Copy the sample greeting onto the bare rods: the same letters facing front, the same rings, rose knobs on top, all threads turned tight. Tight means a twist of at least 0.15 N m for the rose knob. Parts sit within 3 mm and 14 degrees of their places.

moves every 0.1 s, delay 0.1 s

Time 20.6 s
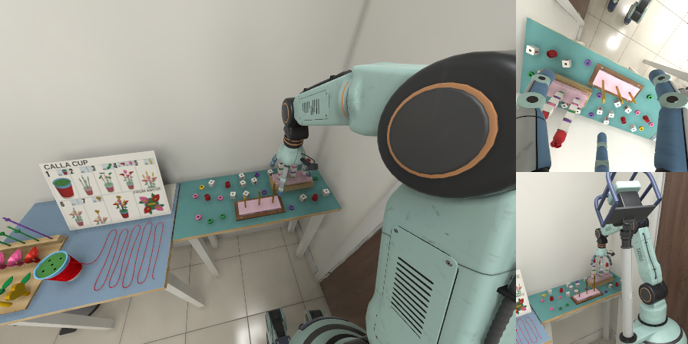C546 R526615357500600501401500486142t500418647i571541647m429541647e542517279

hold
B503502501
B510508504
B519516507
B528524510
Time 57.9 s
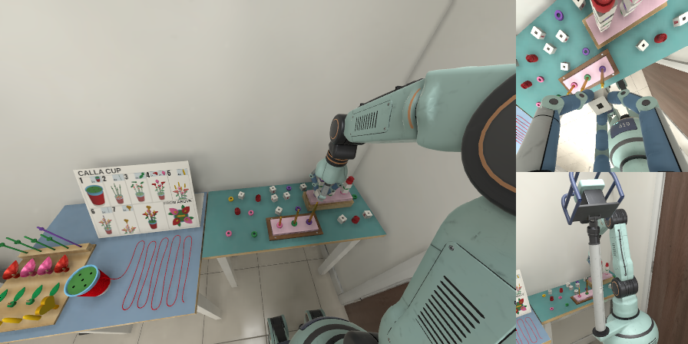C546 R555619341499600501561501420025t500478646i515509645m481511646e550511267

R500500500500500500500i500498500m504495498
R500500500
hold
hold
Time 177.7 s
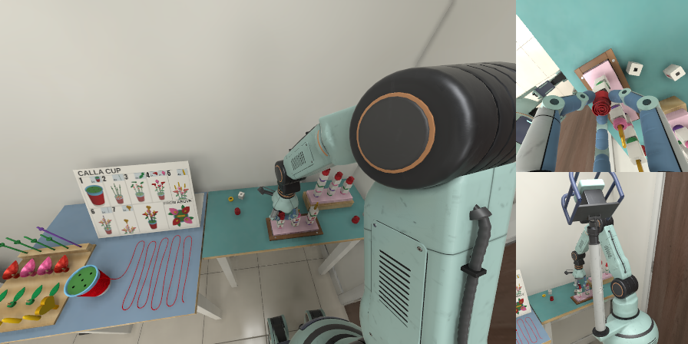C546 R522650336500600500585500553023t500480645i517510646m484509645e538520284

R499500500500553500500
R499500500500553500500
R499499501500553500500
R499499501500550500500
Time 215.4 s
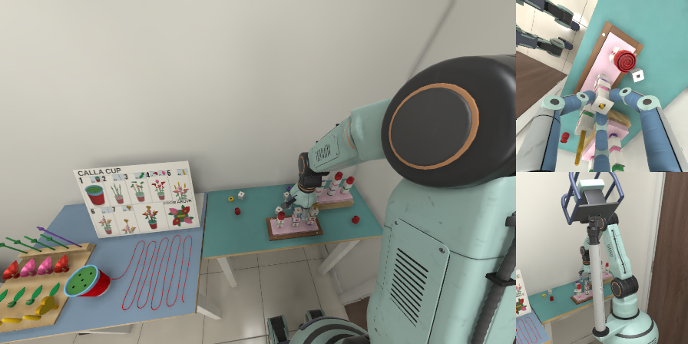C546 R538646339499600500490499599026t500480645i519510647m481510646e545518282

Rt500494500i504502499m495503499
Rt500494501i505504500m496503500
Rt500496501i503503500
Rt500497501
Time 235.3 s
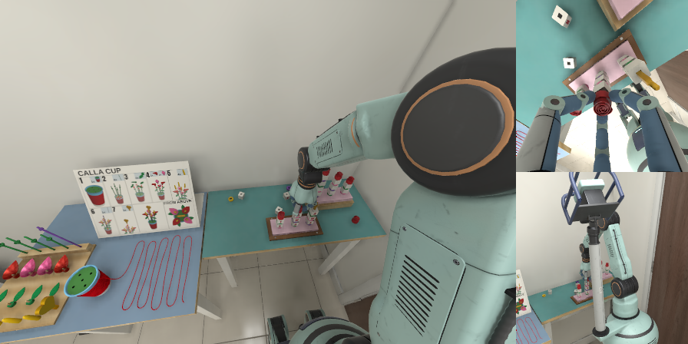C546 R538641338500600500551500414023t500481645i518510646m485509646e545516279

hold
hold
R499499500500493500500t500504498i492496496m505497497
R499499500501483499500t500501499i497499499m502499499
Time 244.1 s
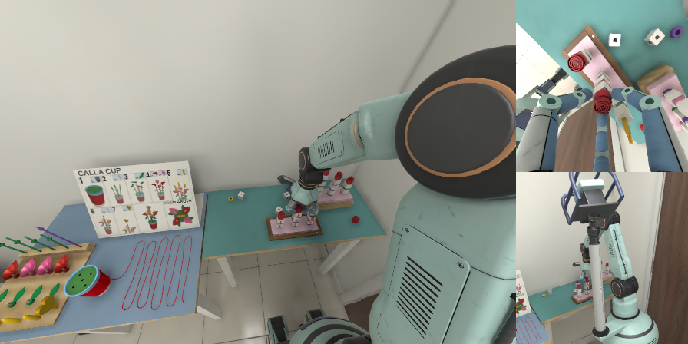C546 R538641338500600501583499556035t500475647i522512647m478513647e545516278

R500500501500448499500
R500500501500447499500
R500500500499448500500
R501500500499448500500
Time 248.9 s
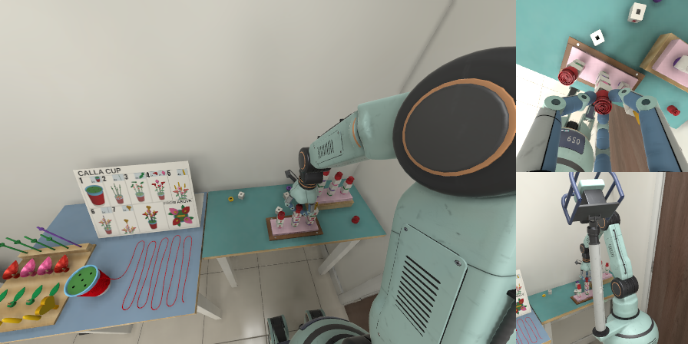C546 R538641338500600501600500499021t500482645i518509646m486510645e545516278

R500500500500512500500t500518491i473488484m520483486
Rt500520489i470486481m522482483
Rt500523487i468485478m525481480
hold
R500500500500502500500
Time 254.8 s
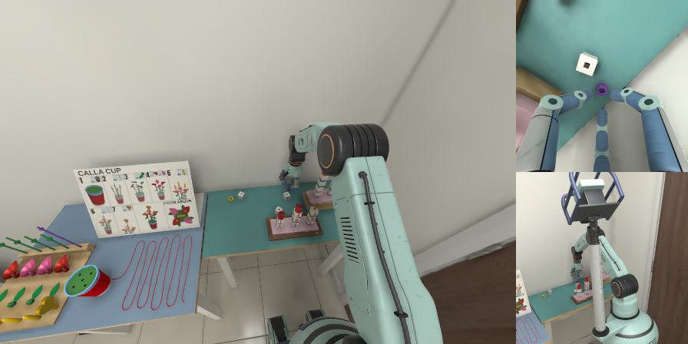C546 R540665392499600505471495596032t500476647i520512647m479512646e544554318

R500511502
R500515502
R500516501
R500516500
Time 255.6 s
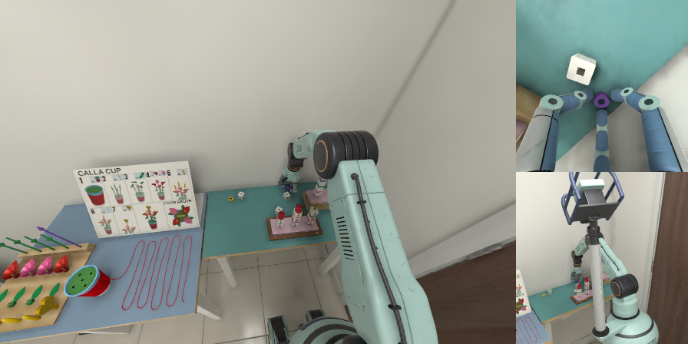C546 R540675392499600505471495596032t500476647i520512647m479512646e544560321

Rt500512500i491494500m510494500
Rt500504499i496498499m504498499
Rt500506498i493496497m507496497
Rt500504497i493496496m506496496
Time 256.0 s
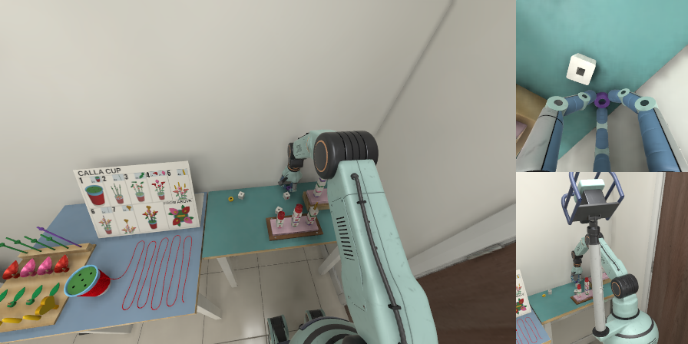C546 R540675392499600505471495596023t500481647i517510647m483510647e544560321

Rt500507498i492496497m507496497
Ri493496498m507496498
hold
hold
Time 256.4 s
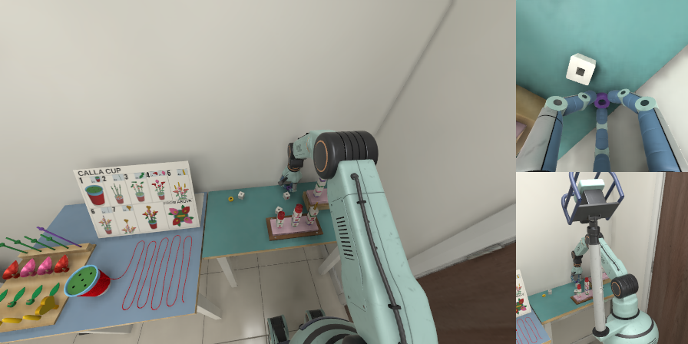C546 R540675392499600505471495596021t500482647i516509647m484509646e544560321

hold
R500493499
R500484497
R503474489
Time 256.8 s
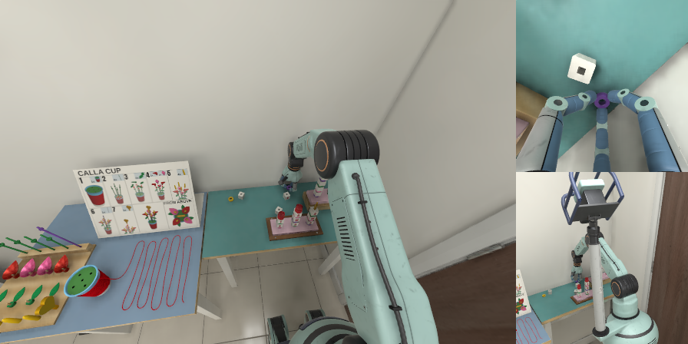C546 R540673392499600505471495596021t500482647i516509647m484509647e544559320

R506468479
R509461470
R511457464
R512456460
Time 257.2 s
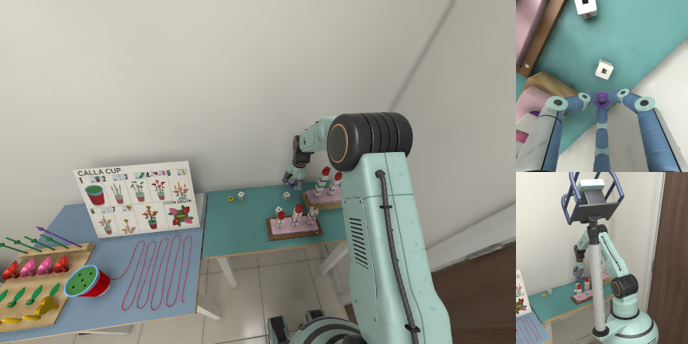C546 R542660384499600505471495596021t500482647i516509647m484509647e545545312

R512457458
R513458456
R513461456
R513462454
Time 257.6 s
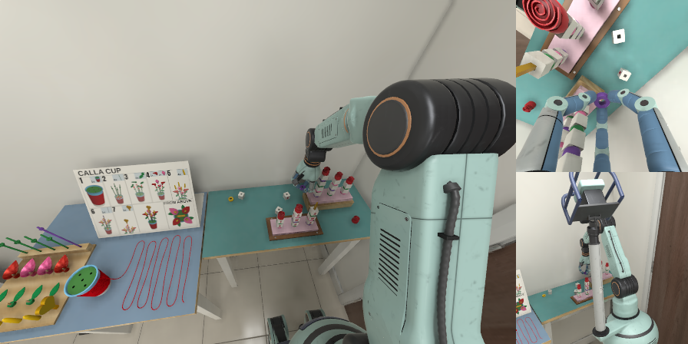C546 R548639363499600506471494596021t500482647i516509647m484509647e548526294

R513465455
R512474460
R510485467
R506497478
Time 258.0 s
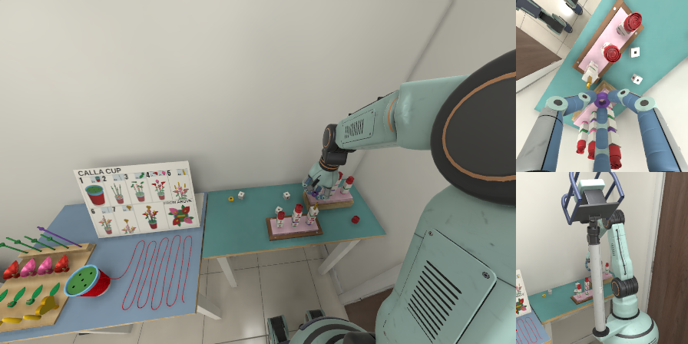C546 R553626345499600506471494596021t500482647i516509647m484509647e550514274

R503506490
R502506497
hold
hold
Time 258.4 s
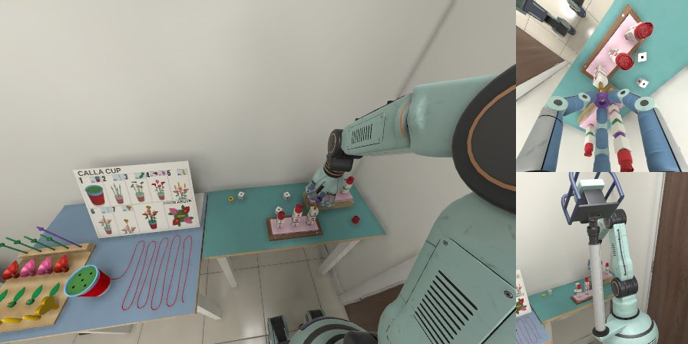C546 R555628340499600505471495596021t500482647i516509647m484509647e550512269

hold
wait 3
R499501500
hold
hold
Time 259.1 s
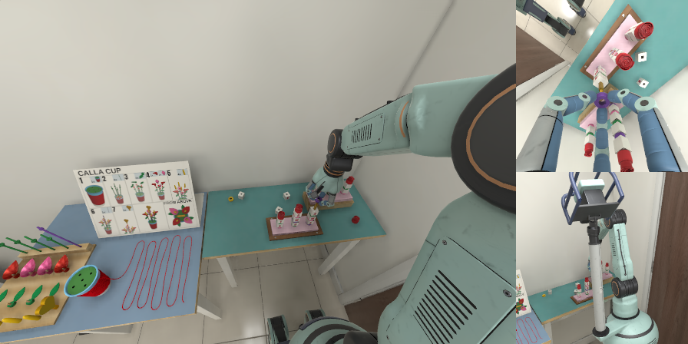C546 R555628340499600505471495596021t500482647i516509647m484509647e550512270

hold
R501504500
R501508500
R501510500
R500512500
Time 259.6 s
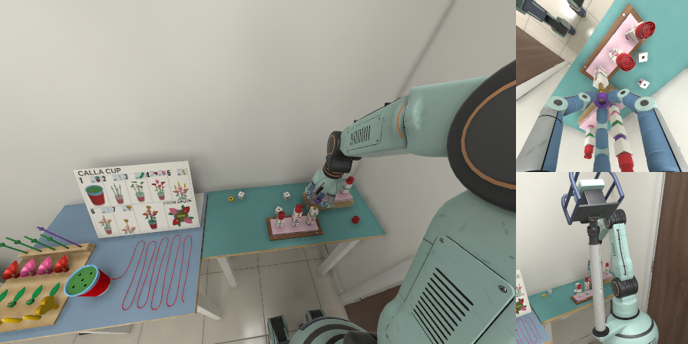C546 R555629341499600505471495596021t500482647i516509647m484509647e550513271

R500518500
R500522500
R500522500
R500518500t500504499i494496498m505497498
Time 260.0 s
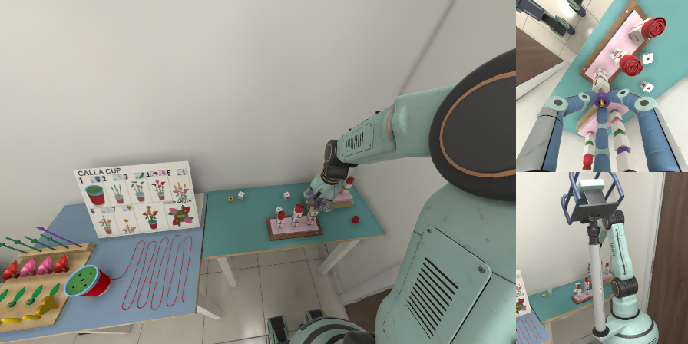C546 R555637340499600505471495596021t500482647i516509647m484509647e550515275

R500510500t500501499i498499499m502499499
Rt500499500i501501500m499501500
Rt500497500i503502500m497502500
Rt500495500i504503500m496502500
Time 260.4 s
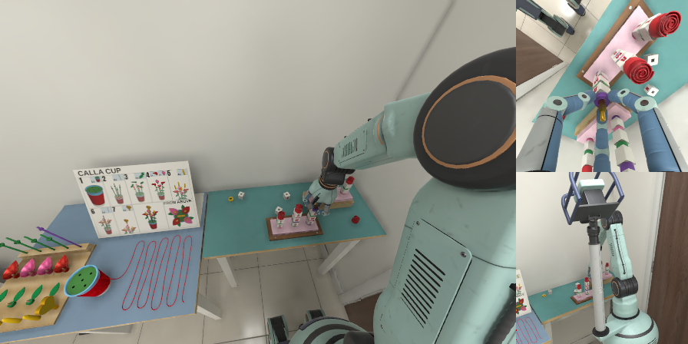C546 R555642340499600505471495596023t500481647i517510647m483510647e550516279

Rt500494500i505503500m495503500
Rm497502500
hold
hold
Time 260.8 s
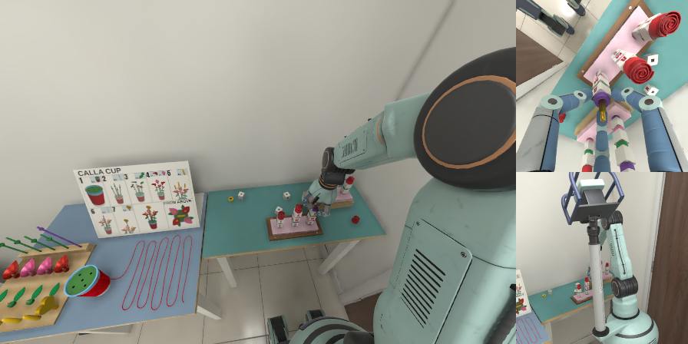C546 R555642340499600505471495596034t500475647i522513647m479513647e550516279

hold
R500492500
R500482500
R500473500
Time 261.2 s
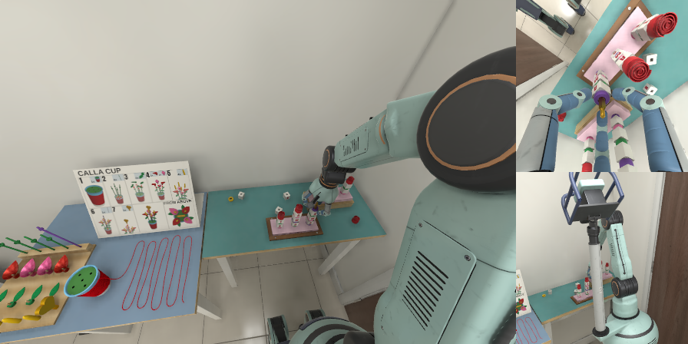C546 R555639340499600505471495596036t500474647i523513647m478513647e550516278

R499470500499501500500m499500500
R492477504499502500500
R483489509500504500500t500497500i502501500m497501500
R470500515499508500500
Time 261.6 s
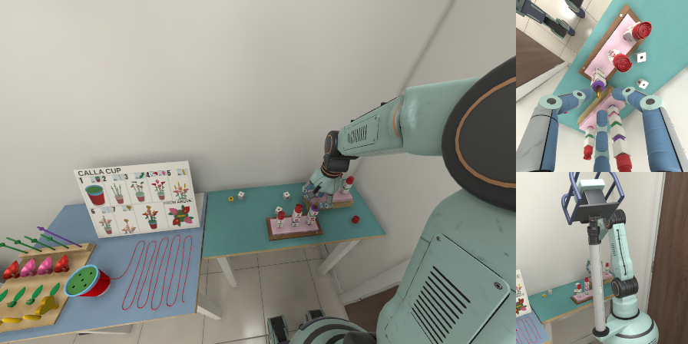C546 R553629341499600504473495596036t500474647i523513647m478513647e550513271

R458507521499511500500t500497500i503501500m497502500
R451512524499512500500
R449515525500512501500
R450518525500513501500
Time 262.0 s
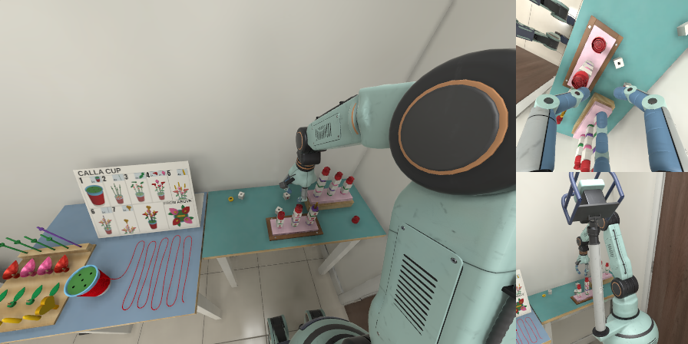C546 R534632351500600503489497599043t500471647i525514647m475515647e545517279

R450521525500513501500
R451522524500512501500
R450523524499512501500
R451524524499512501500
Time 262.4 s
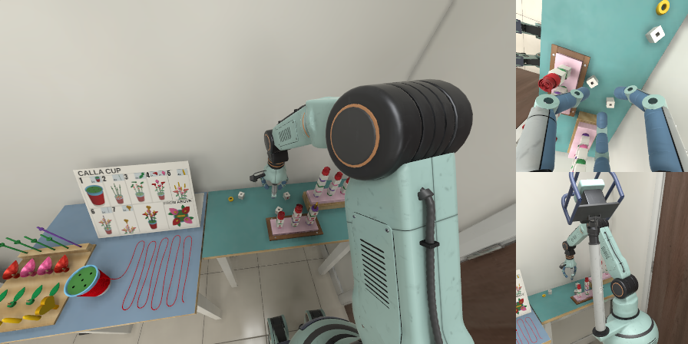C546 R512641361500600502509498600043t500471647i526514647m474515647e535526292

R451526524500513500500
R452528524500513500500
R454529523500511501500
R459531521501510501500
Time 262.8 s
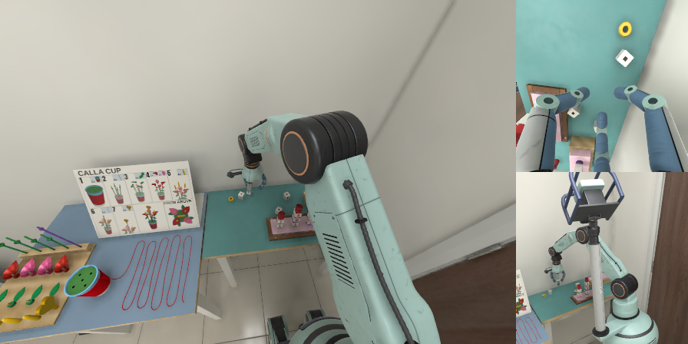C546 R491652372501600500527500596043t500471647i526514647m474515647e523541304

R465532518501509501500
R476527512500506501500
R488519506500503501500
R496510502
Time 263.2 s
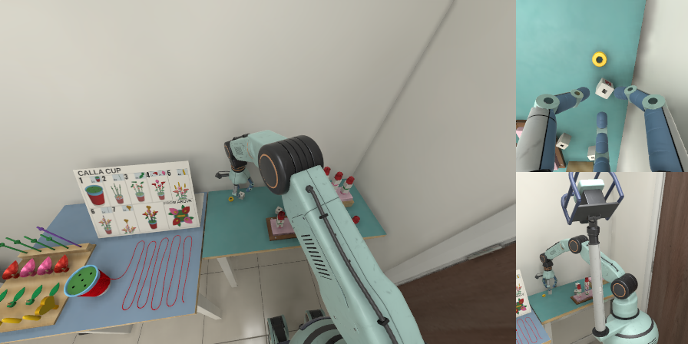C546 R478664378500600499538501593043t500471647i526514647m474515647e514558312

hold
R501501500501500500500
hold
R500500500
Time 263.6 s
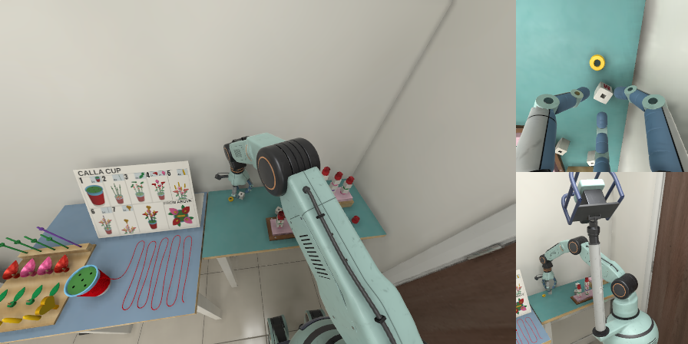C546 R477666379500600500538500592043t500471647i526514647m474515647e513560313

hold
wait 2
R500506501
R500512501
R500516500
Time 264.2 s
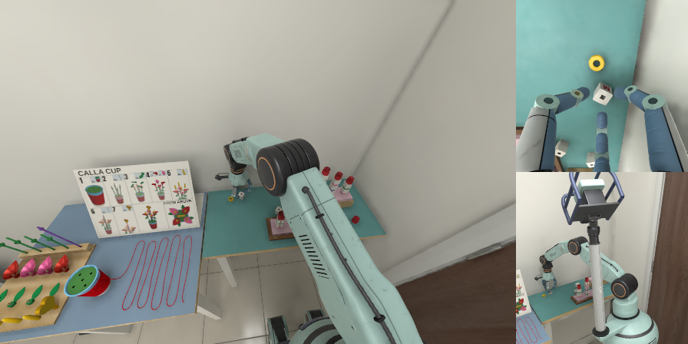C546 R477668379500600500538500592043t500471647i526514647m474515647e513561313

R500515500
R500509500
hold
R500500500
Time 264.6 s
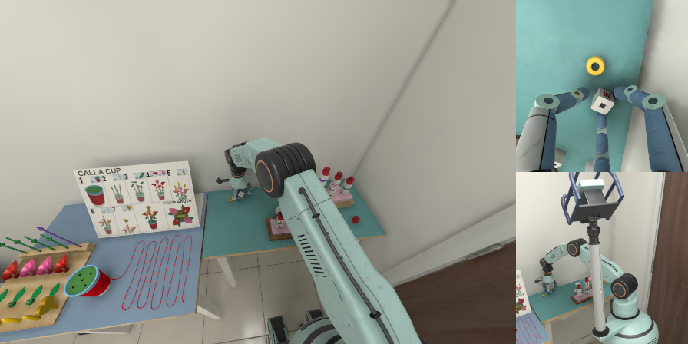C546 R477672379500600500538500592043t500471647i526514647m474515647e512564314

Rt500513500i488494500m511494500
hold
Rt500514499i488493499m511493499
Rt500501499i497498498m503499498
Rt500503497i493496495m507497496
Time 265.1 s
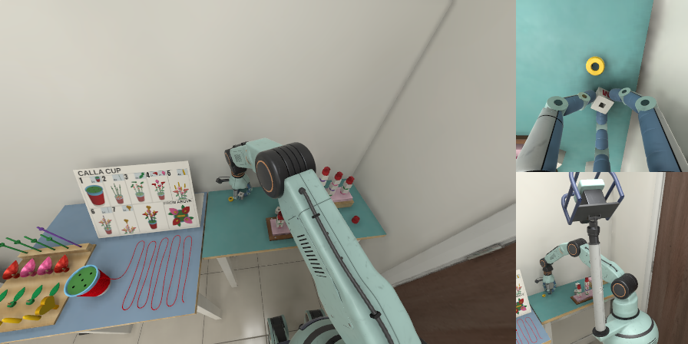C546 R477673379500600500538500592026t500481647i519510648m480511648e512564314

Ri493497495
Rt500503498
Ri493498497
hold
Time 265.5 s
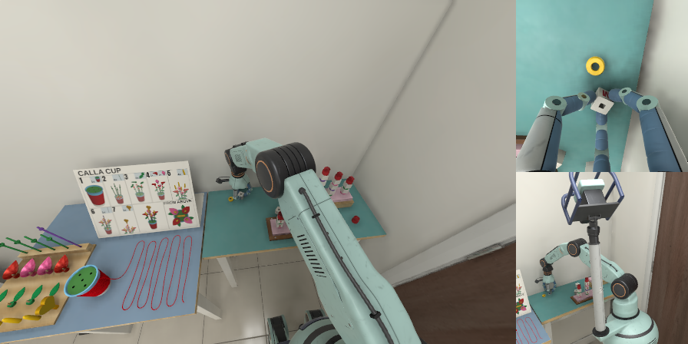C546 R477673379500600500538500592025t500481646i519509646m481510647e512564314

Ri493499498
hold
R501496500
R501490499500499500500
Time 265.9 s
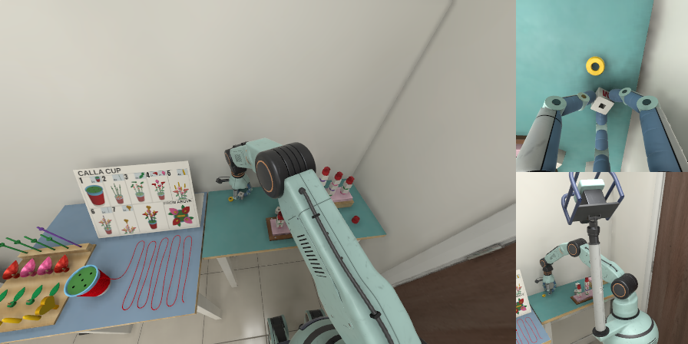C546 R477673379500600500538500592025t500481646i519510647m481510647e512564314

R507484497500495500500
R516479492500488500500
R525475488500480501500
R533473484500474500500
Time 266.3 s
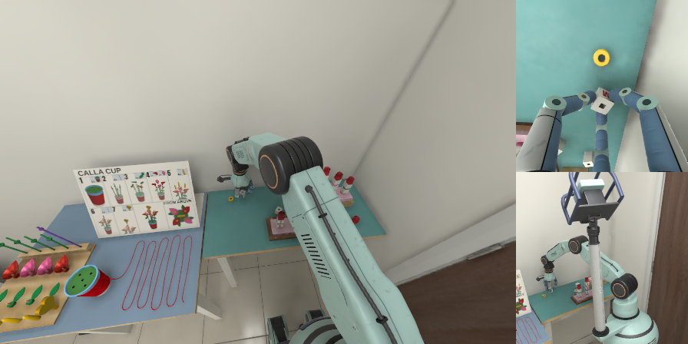C546 R481666377500600500530500595025t500481646i519510647m481510647e515558312

R539472482500471500500
R540472481500470500500
R540474481499470499500
R541474480499469499500
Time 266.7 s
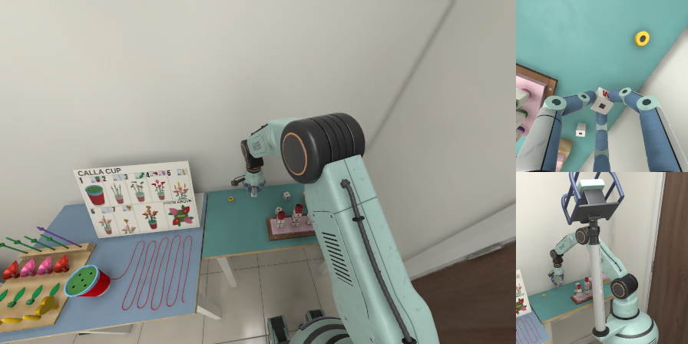C546 R496654370499600501489499599025t500481646i519510647m481510647e525541305

R540475481500469500500
R540475481500468500500
R540475480499468499500
R541475480499468499500
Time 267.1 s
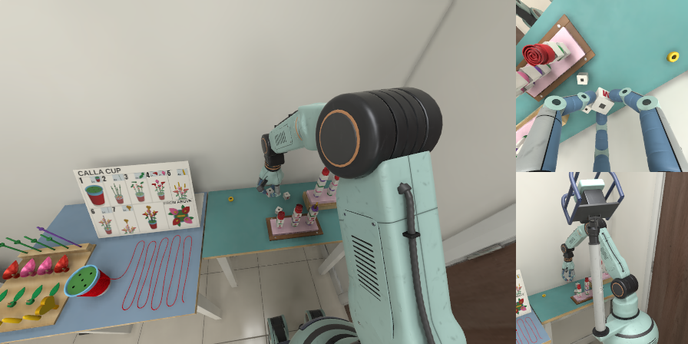C546 R514643361498600501445498583025t500481646i519510647m481510647e535528295

R541476481500469499500
R540477481500469499500t500502499
R540477481500469499500m508498496
R541476481499469499500
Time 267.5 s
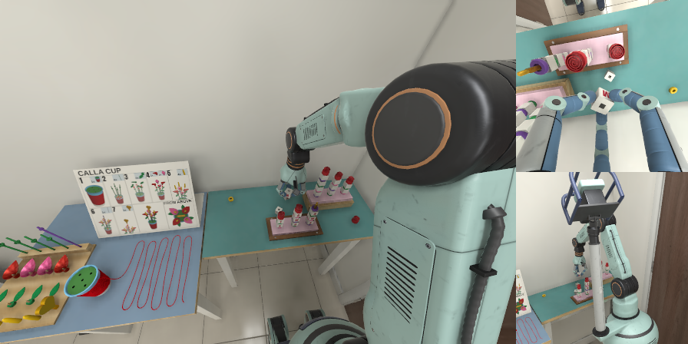C546 R532633352499600501413498549025t500481646i519510647m481510647e543519283

R539477481499469499500i493498497m507498497
R537478482500471499500
R531482486500476500500
R522488490499483500500
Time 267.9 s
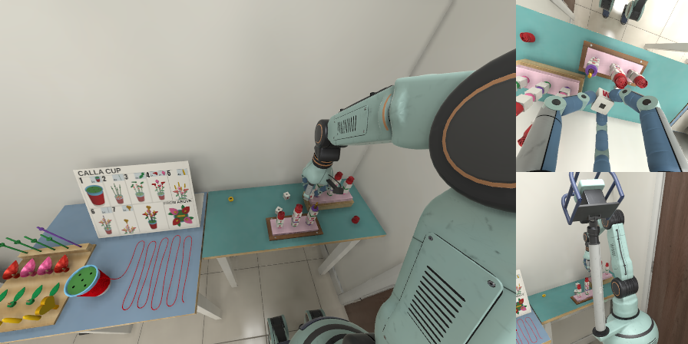C546 R549623344499600501400499505025t500481646i519510647m481511646e549513271

R512494495499490499500
R505498498500496499500
R501499500
hold
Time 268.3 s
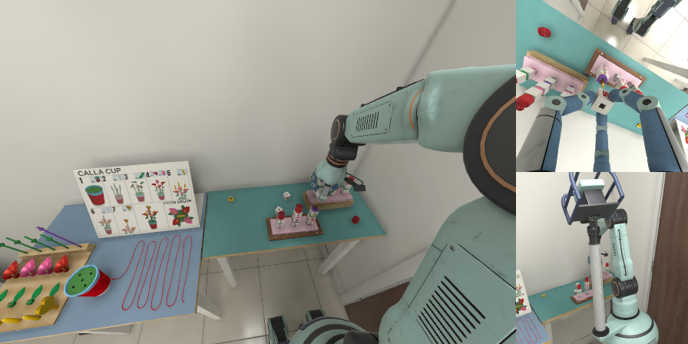C546 R555620341499600501401499488025t500481646i519510646m481511646e550511267

hold
hold
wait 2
R499508499500502500500
R498516498500503500500
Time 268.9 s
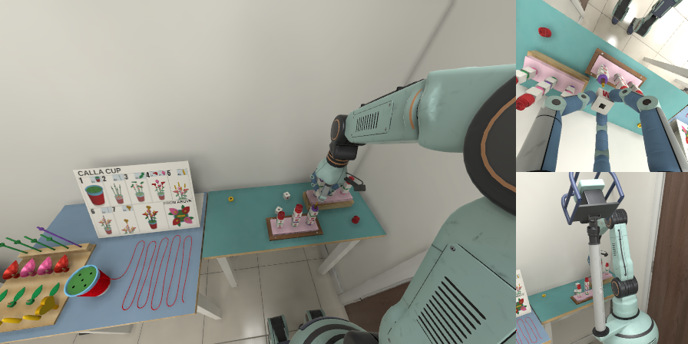C546 R555619341499600501401499488025t500481646i519510646m481511646e550511267

R499520499
R500519500
R500515500
R500512500
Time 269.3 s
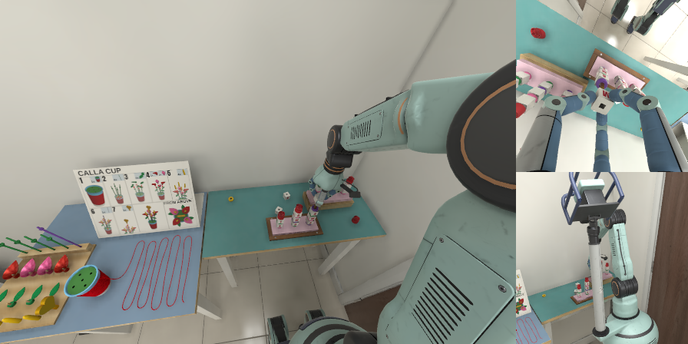C546 R555627340499600501400499491025t500481646i519510646m481511646e550513271

R500514499
R500517500
R500517500
R500514500t500501500i494499498m506499498
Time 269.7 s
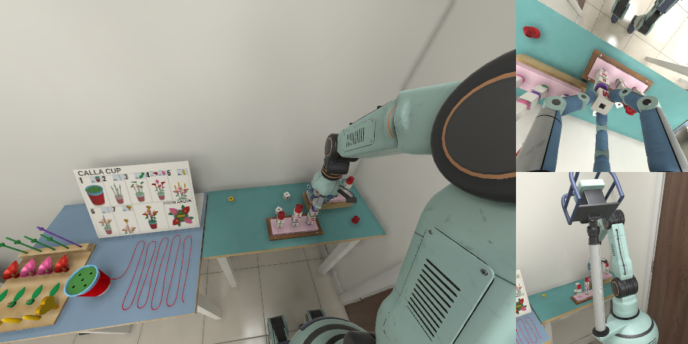C546 R555633340499600501400499491025t500481646i519510646m481511646e550514275

R500508500i498500500m502500500
Rt500499500i501501500m499501500
Rt500497500i503502500m497501500
Rt500495500i504502500m496502500
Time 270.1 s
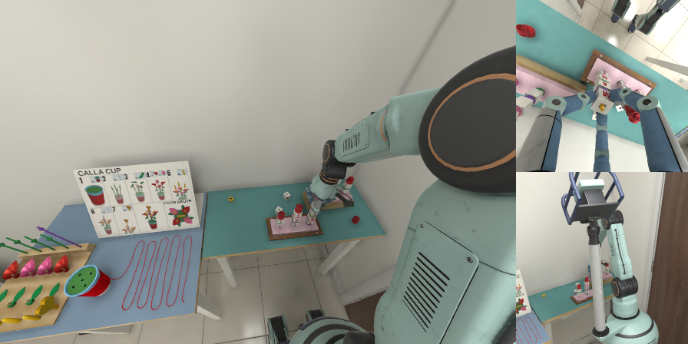C546 R555637340499600501400499491027t500481646i519511647m480511647e550515277

Rt500493500i505503500m494504500
Rt500494500m497502500
Rm499501500
hold
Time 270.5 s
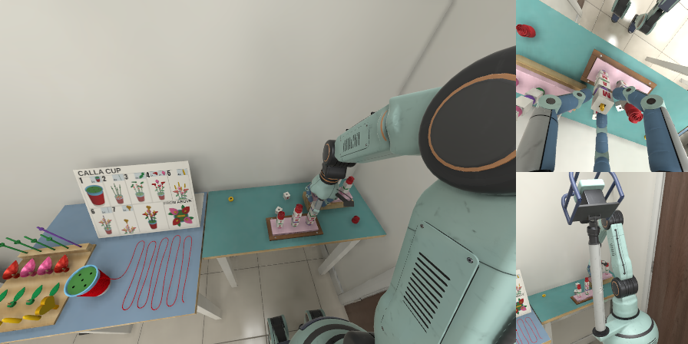C546 R555637340499600501400499491039t500474646i524513647m475514646e550515277

hold
R500491500t500499501
R500482500
R503479500500499500500
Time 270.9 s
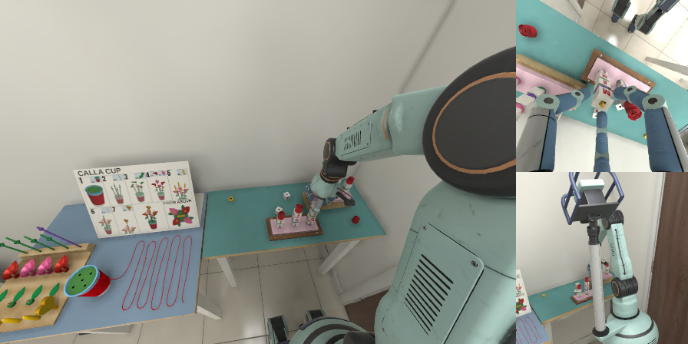C546 R555636340499600501400499491041t500472646i525514647m475514646e550515276

R507481500500498500500t500501500i498500500m501500500
R519493502500495500500
R532507504500491500500i499500500
R544520505500488500500
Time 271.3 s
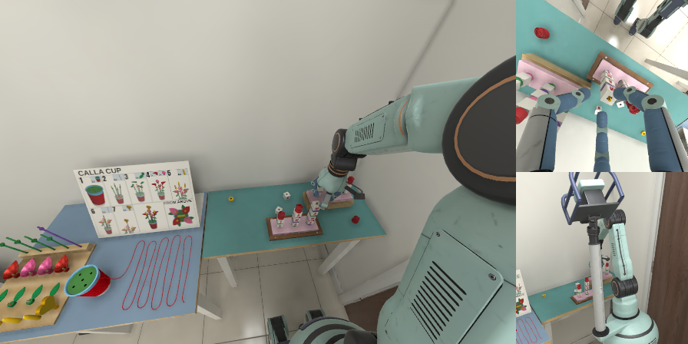C546 R561630341499600501401499485040t500472647i524514647m476514646e551513273

R550528504500486499500
R552532504500486499500
R551534504500486499500
R550536504500486499500
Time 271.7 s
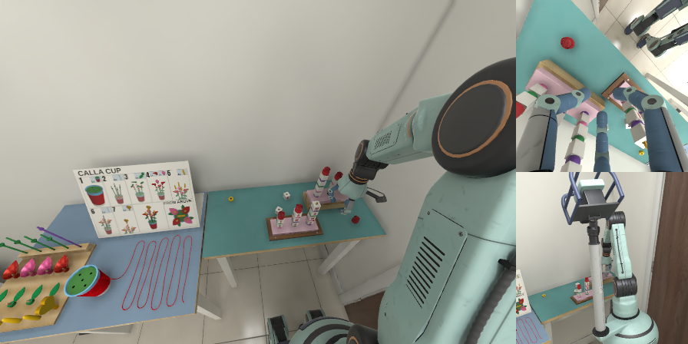C546 R582642343499600501406499465039t500472647i524514647m476514646e559519282

R550538505500486499500
R546538504500488499500
R540536503501489499500
R529529503501492499500
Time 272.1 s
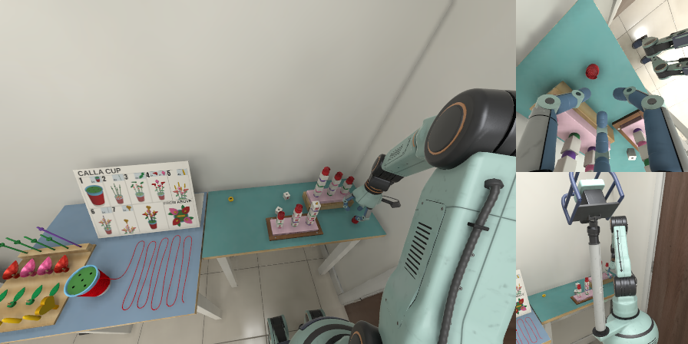C546 R603658344499600500415499447039t500472647i524514647m476514646e571529294

R517521501500495499500
R506511501
hold
R500500500
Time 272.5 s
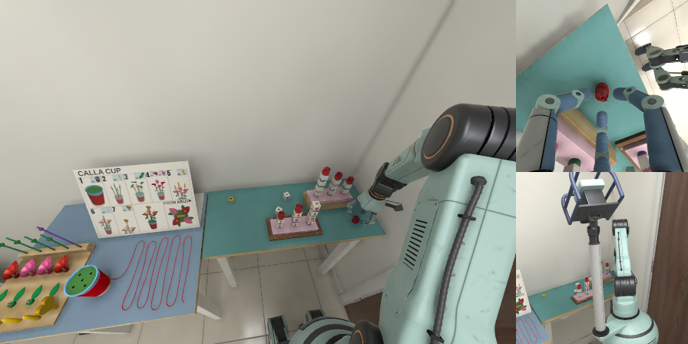C546 R609665345500600500419500442039t500472647i524514647m476514646e578536299

hold
hold
hold
R499505500
R500510499
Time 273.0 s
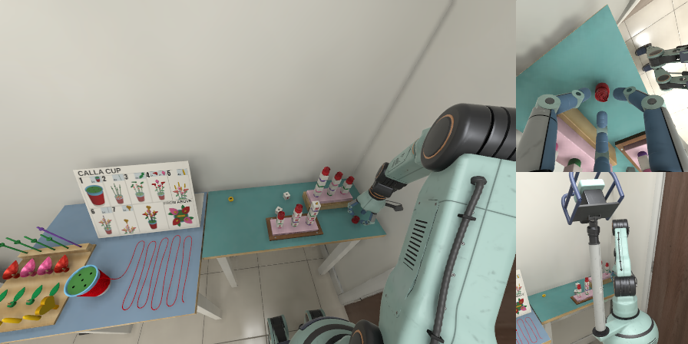C546 R609665345500600500419501442039t500472647i524514647m476514646e578536299

R500513499
R500513500
R500508500
R500503500
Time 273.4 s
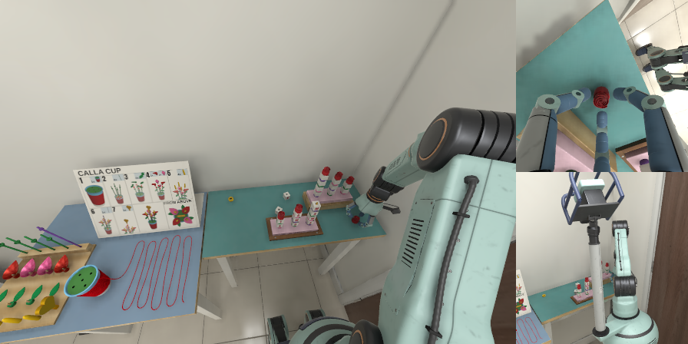C546 R609670345500600500419500442039t500472647i524514647m476514646e579539302

hold
Rt500507500i495497500m505497500
Rt500513500i489494500m510494500
Rt500513500i489493500m510494500
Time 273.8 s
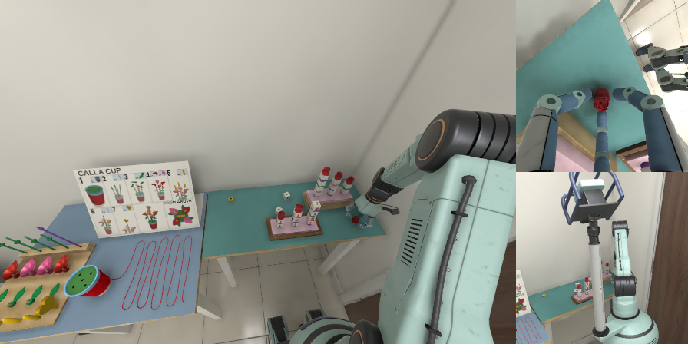C546 R609671345500600500419501442034t500476647i522513647m478513647e579539302

Rt500506500i495497500m509495500
Rt500502499i498498499m502499499
Rt500505497i493496496m505497496
hold
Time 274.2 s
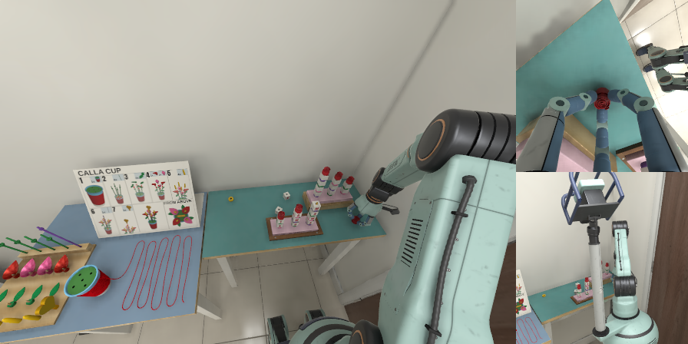C546 R609671345500600500419501442021t500483647i517509648m484510647e579539302

Rt500504498i494497497m504497498
hold
hold
R500493500t500504498m505497497
